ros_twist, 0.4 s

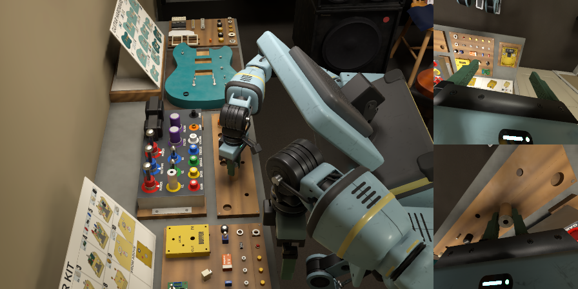R 418 -219 46, 0 0 -100, 43 90 0, 27. L 315 296 360, 0 0 -100, 0 100 0, 110. Base. Camera 404 811 1081, 5 -74 -67, -100 -5 -2

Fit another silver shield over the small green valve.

right_twist: {linear: {x: 0.025, y: 0.005, z: 0.098}, angular: {x: 0.00, y: 0.00, z: 0.00}}
right_gripper: {position: 0.017}
left_twist: {linear: {x: 0.000, y: 0.000, z: 0.000}, angular: {x: 0.00, y: 0.00, z: 0.00}}
left_gripper: {position: 0.110}
cmd_vel: {linear: {x: 0.000, y: 0.000}, angular: {z: 0.000}}
